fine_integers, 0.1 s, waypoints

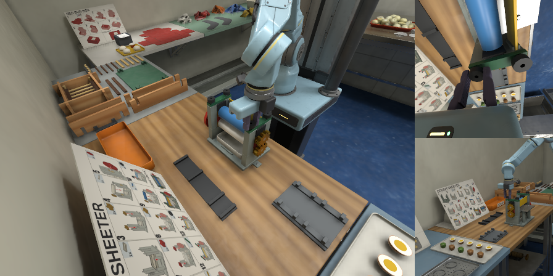R 478 200 197, 0 -1 -100, -100 10 0, 23. Base. Camera 815 449 539, -41 -59 -70, -78 62 -6
47806,20008,19656,21049,-23248,78,2342,0,0,0

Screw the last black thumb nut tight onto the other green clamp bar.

47721,20034,19684,20840,-23437,103,27,-1,58,1
